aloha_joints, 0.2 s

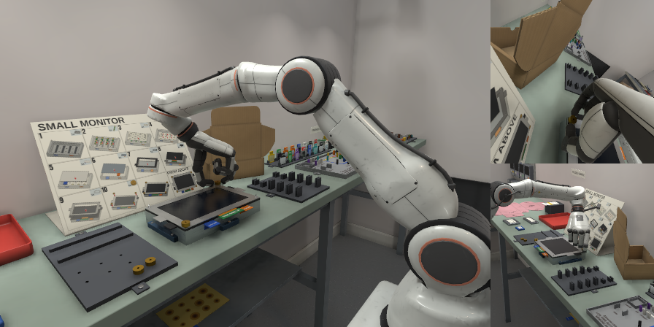R joints -8 39 64 -76 122 79, 679 -51 40, -3 -5 -100, -36 -93 6, 11, tips 24 44 154, 25 88 157, 9 63 91, -15 60 81, -31 58 73. Torso joints 355. Base. Camera 11 531 339, 66 -71 -25, -73 -68 -2
[-0.142, 0.673, 1.122, -1.335, 2.129, 1.374, 0.08, 0.024, 0.044, 0.154, 0.025, 0.088, 0.157, 0.009, 0.063, 0.091, -0.015, 0.060, 0.081, -0.031, 0.058, 0.073, 0.355, 0.000, 0.000, 0.000]

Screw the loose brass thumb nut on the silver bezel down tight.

[-0.160, 0.519, 1.361, -1.237, 1.771, 1.384, 0.09, 0.024, 0.043, 0.154, 0.025, 0.090, 0.157, 0.009, 0.063, 0.100, -0.015, 0.058, 0.088, -0.031, 0.056, 0.079, 0.355, 0.000, 0.000, 0.000]
